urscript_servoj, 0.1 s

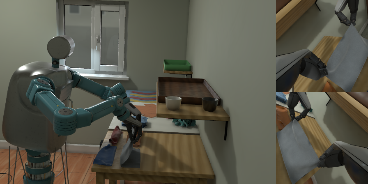R joints 78 55 -68 114 59 -66 33, 540 -197 138, 0 0 -100, 90 44 0, 0, tips 13 43 125, 20 51 126, 4 48 126. L joints 73 20 -66 109 35 -91 56, 528 23 132, 0 0 -100, -96 28 0, 0, tips 15 -40 124, 23 -50 125, 4 -45 124. Torso joints 224. Base. Camera 613 -1772 710, -4 98 -21, 100 4 4
servoj([1.3643, 0.9554, -1.1932, 1.9952, 1.0382, -1.1445, 0.5754]) # right
rq_move(255) # right
set_thumb([0.013, 0.043, 0.125]) # right
set_index([0.020, 0.051, 0.126]) # right
set_middle([0.004, 0.048, 0.126]) # right
servoj([1.2708, 0.3560, -1.1435, 1.8990, 0.6165, -1.5842, 0.9803]) # left
rq_move(255) # left
set_thumb([0.015, -0.040, 0.124]) # left
set_index([0.023, -0.050, 0.125]) # left
set_middle([0.004, -0.045, 0.124]) # left
set_torso([0.224])
set_base([0.000, 0.000, 0.0000])

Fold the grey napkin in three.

servoj([1.3687, 0.9112, -1.1998, 1.9223, 1.0323, -1.1480, 0.5592]) # right
set_thumb([0.017, 0.067, 0.116]) # right
set_index([0.019, 0.034, 0.119]) # right
set_middle([0.005, 0.041, 0.122]) # right
servoj([1.2721, 0.3441, -1.1403, 1.8314, 0.6191, -1.5492, 0.9519]) # left
set_thumb([0.018, -0.059, 0.116]) # left
set_index([0.019, -0.035, 0.118]) # left
set_middle([0.005, -0.040, 0.121]) # left
